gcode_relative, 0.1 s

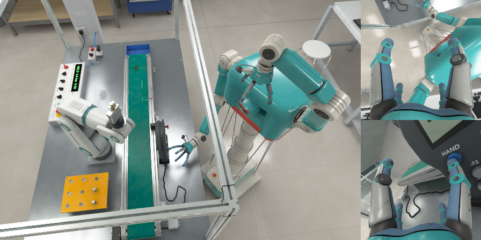R 518 -148 150, 100 4 -3, -3 -10 -99, 126, tips 0 -73 123, 71 0 124, 0 73 123, -73 0 123. L 273 78 851, 0 0 -100, 0 -100 0, 126, tips 0 73 123, 73 0 123, 0 -73 123, -73 0 123. Camera 885 399 1596, -32 -44 -84, -80 60 -1

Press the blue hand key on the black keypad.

T1 G91 G1 X-4.4 Y2.1 Z0.0
